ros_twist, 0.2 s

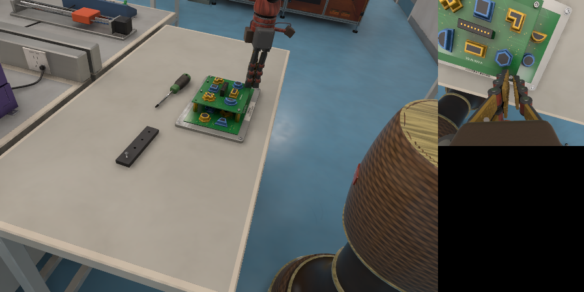R 572 -190 71, 0 0 -100, 52 -85 0, 7. Camera 335 660 531, 27 -71 -65, -90 -43 11

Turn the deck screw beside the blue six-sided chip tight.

twist: {linear: {x: 0.000, y: 0.000, z: 0.000}, angular: {x: 0.00, y: 0.00, z: 0.00}}
gripper: {position: 0.022}
